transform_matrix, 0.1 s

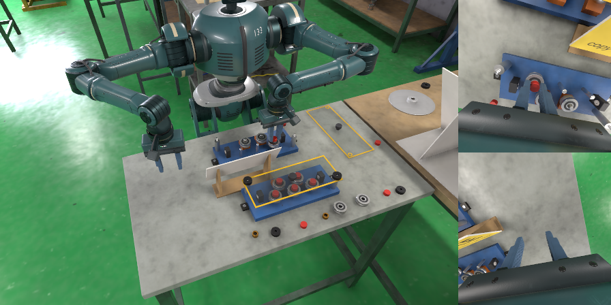R 421 -342 992, 1 1 -100, -17 -99 -1, 45. L 357 33 928, 0 1 -100, 1 -100 -1, 19. Base. Camera 1042 -352 1656, -66 21 -72, 33 94 -3
right matrix: 0.985 -0.170 0.011 0.421 -0.170 -0.985 0.009 -0.342 0.009 -0.011 -1.000 0.992; gripper: 0.045
left matrix: 1.000 0.006 -0.001 0.357 0.006 -1.000 0.007 0.033 -0.001 -0.007 -1.000 0.928; gripper: 0.019
base: 0.000 0.000 0.000

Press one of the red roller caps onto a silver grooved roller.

right matrix: 0.985 -0.170 0.011 0.421 -0.170 -0.985 0.009 -0.342 0.009 -0.011 -1.000 0.993
left matrix: 1.000 0.006 -0.002 0.357 0.006 -1.000 0.006 0.034 -0.002 -0.006 -1.000 0.918; gripper: 0.009
